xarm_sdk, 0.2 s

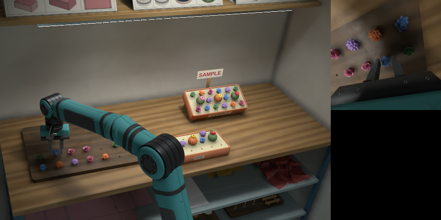R 686 465 48, 0 0 -100, -1 100 0, 32. Base. Camera -756 440 1190, 81 -24 -54, -22 -97 10
arm.set_servo_cartesian([685.7, 464.7, 48.2, -179.8, 0.0, -179.6])
arm.set_gripper_position(244)
base.move(0.0, 0.0, 0.0)

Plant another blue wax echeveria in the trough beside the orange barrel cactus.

arm.set_servo_cartesian([686.7, 455.7, 98.5, -179.7, 0.0, -179.6])
arm.set_gripper_position(222)
base.move(-0.1, 0.0, 0.0)
